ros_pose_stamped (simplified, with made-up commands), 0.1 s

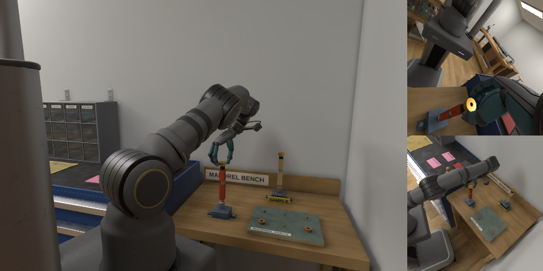R 502 81 980, 0 0 -100, -83 56 0, 31, tips 12 18 104, 20 61 105, 5 61 105. Base. Camera -221 -335 1217, 81 56 -17, 56 -83 0
pose: {position: {x: 0.5021, y: 0.0810, z: 0.9798}, orientation: {x: 0.468, y: -0.884, z: 0.000, w: 0.001}}
gripper: {position: 0.0306}
thumb: {thumb_x: 0.0122, thumb_y: 0.0178, thumb_z: 0.1044}
index: {index_x: 0.0202, index_y: 0.0611, index_z: 0.1053}
middle: {middle_x: 0.0053, middle_y: 0.0610, middle_z: 0.1052}
base: {forward: 0.0000, left: 0.0000, turn_left: 0.000}

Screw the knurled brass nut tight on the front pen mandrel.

pose: {position: {x: 0.5022, y: 0.0816, z: 0.9798}, orientation: {x: 0.467, y: -0.884, z: 0.000, w: 0.002}}
gripper: {position: 0.0259}
thumb: {thumb_x: 0.0132, thumb_y: 0.0213, thumb_z: 0.1044}
index: {index_x: 0.0202, index_y: 0.0576, index_z: 0.1053}
middle: {middle_x: 0.0053, middle_y: 0.0575, middle_z: 0.1052}
